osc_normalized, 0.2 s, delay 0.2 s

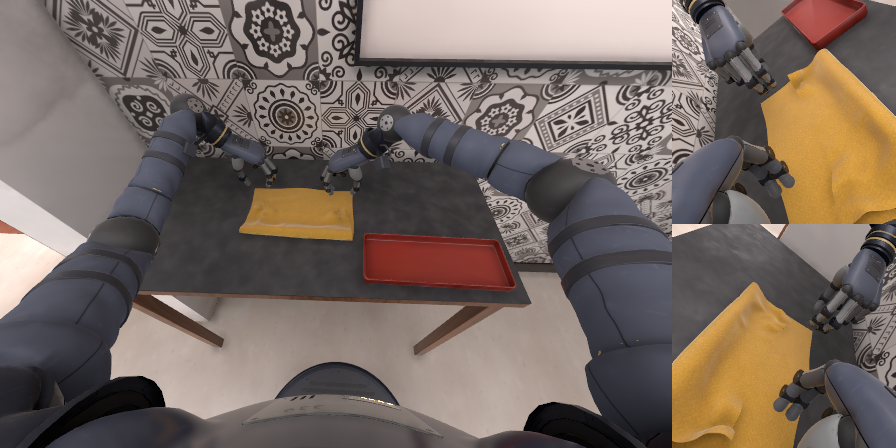R 599 12 64, 0 0 -100, 9 100 0, 43, tips 15 18 124, 24 76 125, 7 76 125, -10 41 65, -21 39 60. L 621 249 63, -1 0 -100, -8 100 0, 43, tips 15 -18 124, 24 -76 125, 6 -75 125, -10 -40 66, -22 -39 60. Base. Head 3 53. Camera 125 4 544, 60 3 -80, 5 -100 0

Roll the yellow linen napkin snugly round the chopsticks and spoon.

[0.063, -0.010, -0.006, 0.000, 0.000, 0.000, 0.10, 0.000, 0.000, 0.000, 0.000, 0.000, 0.000, 0.000, 0.000, 0.000, 0.000, 0.000, 0.000, 0.000, 0.000, 0.000, 0.007, 0.001, 0.002, 0.000, 0.000, 0.000, 0.12, 0.000, 0.000, 0.000, 0.000, 0.000, 0.000, 0.000, 0.000, 0.000, 0.000, 0.000, 0.000, 0.000, 0.000, 0.000, 0.000, 0.000, 0.000, 0.000, 0.000]
